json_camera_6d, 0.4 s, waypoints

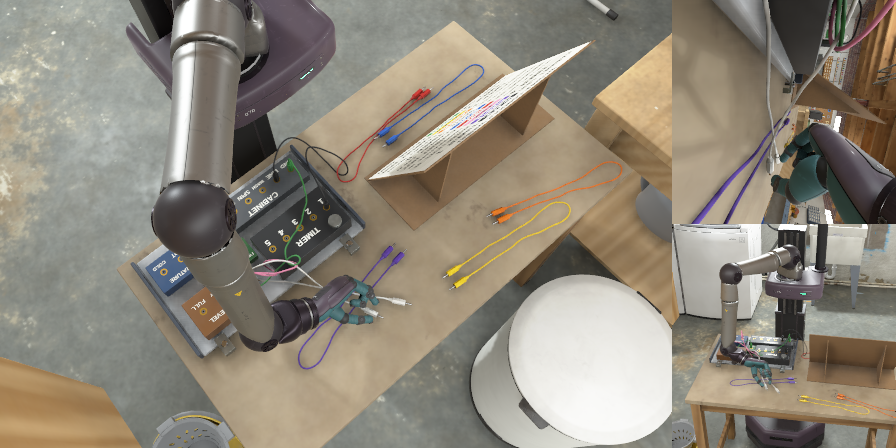R 66 167 1157, 82 41 41, 31 -90 29, 10, tips 15 29 124, 15 65 125, 6 43 74, -10 40 66, -22 39 60. Base. Camera 1149, -5 -38 -92
{"arm": {"position": [0.066, 0.167, 1.157], "rotation": [-0.487, 0.111, 0.866, 0.314, -0.903, 0.292], "gripper": 0.010, "thumb": [0.015, 0.029, 0.124], "index": [0.015, 0.065, 0.125], "middle": [0.006, 0.043, 0.074], "ring": [-0.010, 0.040, 0.066], "little": [-0.022, 0.039, 0.060]}, "base": [0.000, 0.000, 0.000]}

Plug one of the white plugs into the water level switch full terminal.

{"arm": {"position": [0.066, 0.169, 1.163], "rotation": [-0.487, 0.111, 0.866, 0.314, -0.903, 0.293], "gripper": 0.010, "thumb": [0.015, 0.028, 0.124], "index": [0.015, 0.065, 0.125], "middle": [0.006, 0.044, 0.074], "ring": [-0.010, 0.040, 0.066], "little": [-0.021, 0.039, 0.059]}, "base": [0.000, 0.000, 0.000]}
